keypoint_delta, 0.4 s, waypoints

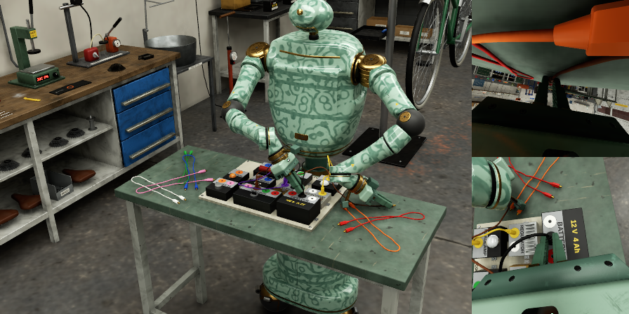R 179 916 1630, 52 81 -27, -45 -1 -89, 10. L 495 1002 1649, 82 57 -6, 6 1 100, 10. Base. Camera 1877, -2 43 90, 100 5 0

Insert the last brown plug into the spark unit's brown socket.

R500510499495502493504503511 L501501498497503489499502510 B500500500
